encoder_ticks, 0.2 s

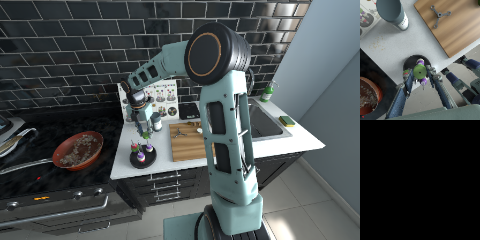R joints 0 30 37 97 -20 60 67, 472 238 172, 0 1 -100, -39 -92 -1, 39. Torso joints 441. Base. Camera 3 123 670, 74 -11 -67, -14 -99 0
2045,2390,2471,3150,1818,2727,2808,39,441,0,0,2048

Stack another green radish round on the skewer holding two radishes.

2038,2400,2463,3167,1811,2700,2817,35,441,0,0,2048
